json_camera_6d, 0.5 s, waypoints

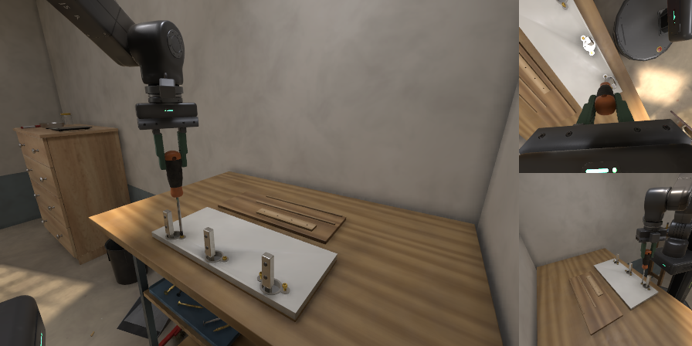R -184 -23 506, 1 96 28, -88 15 -46, 31. Base. Camera 1120, -1 -96 -28
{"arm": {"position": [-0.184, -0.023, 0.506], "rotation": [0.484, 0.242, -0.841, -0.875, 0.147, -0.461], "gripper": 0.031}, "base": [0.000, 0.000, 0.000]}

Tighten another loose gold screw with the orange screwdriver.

{"arm": {"position": [-0.179, -0.033, 0.502], "rotation": [0.583, 0.221, -0.782, -0.812, 0.176, -0.556], "gripper": 0.023}, "base": [0.000, 0.000, 0.000]}
